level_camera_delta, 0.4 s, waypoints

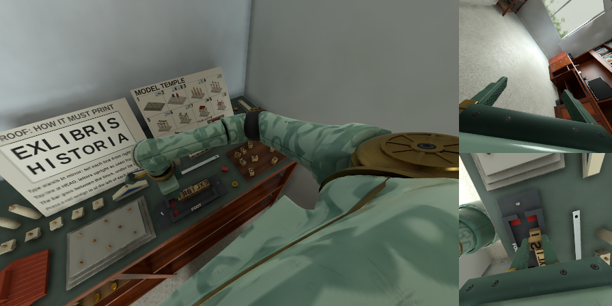R -191 507 235, 2 100 -1, -52 1 85, 25. L -239 755 -381, 29 25 -92, -66 -65 -38, 110. Base. Head -38 51. Camera 1381, 0 78 63, 100 0 0

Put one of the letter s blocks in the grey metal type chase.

R487515488500500501491 L501499500 B500501500 E504503
